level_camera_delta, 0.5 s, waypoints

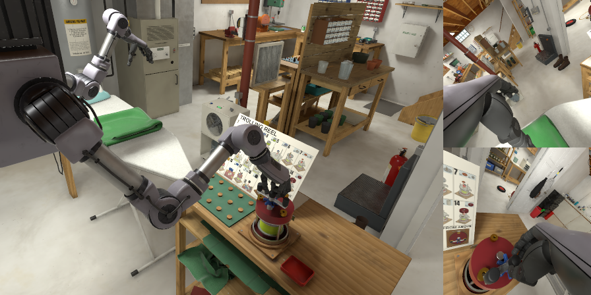R 210 593 741, 0 100 1, 99 1 -16, 19, tips 15 30 124, 22 64 125, 5 64 125, -11 40 62, -27 38 56. L -368 390 1426, 0 100 0, -73 0 -68, 96, tips 15 12 123, 26 -105 124, 5 -106 125, -16 -106 122, -40 -102 103. Base. Camera 805, 4 51 86, 100 -7 0

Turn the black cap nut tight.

R500500501500486500503t500499500i500502500m500502500r500500503l500500502 L500500500t500500500 B500500500
